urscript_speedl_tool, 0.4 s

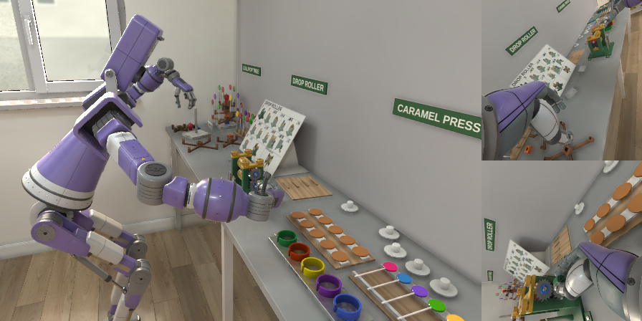R 80 472 1041, -34 0 94, 84 45 31, 12, tips 14 33 124, 25 58 125, 4 62 126, -10 43 56. L -280 341 1700, 0 100 1, -94 0 34, 46, tips 15 -16 125, 24 -77 125, 6 -78 125, -10 -40 66. Base. Camera 592, 0 35 94, 100 -1 0

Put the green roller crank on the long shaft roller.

speedl(in_tool([-0.061, 0.032, 0.000, 0.00, 0.00, 0.00]), a=5) # right
rq_move(255) # right
set_thumb([0.000, 0.000, 0.000]) # right
set_index([0.000, 0.000, 0.000]) # right
set_middle([-0.001, -0.004, -0.005]) # right
set_ring([0.000, 0.000, 0.000]) # right
speedl(in_tool([0.000, 0.000, 0.000, 0.00, 0.00, 0.00]), a=5) # left
rq_move(133) # left
set_thumb([0.000, 0.000, 0.000]) # left
set_index([0.000, 0.000, 0.000]) # left
set_middle([0.000, 0.000, 0.000]) # left
set_ring([0.000, 0.000, 0.000]) # left
set_base([0.000, 0.000, 0.000])
